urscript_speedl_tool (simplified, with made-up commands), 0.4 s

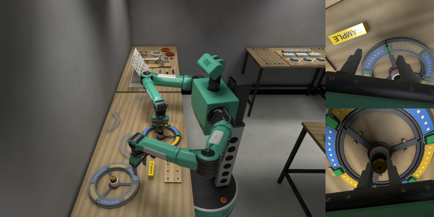R -24 1017 1173, 0 100 0, 98 0 -20, 28. L -136 976 795, 0 100 0, -53 0 -85, 73. Base. Camera 1104, 0 58 82, 100 1 0

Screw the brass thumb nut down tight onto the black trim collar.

right: speedl(in_tool([0.000, 0.000, 0.003, 0.00, 0.00, 0.00]), a=5)
right: rq_move(255)
left: speedl(in_tool([0.000, 0.000, 0.000, 0.00, 0.00, 0.00]), a=5)
left: rq_move(86)
set_base([0.000, 0.000, 0.000])
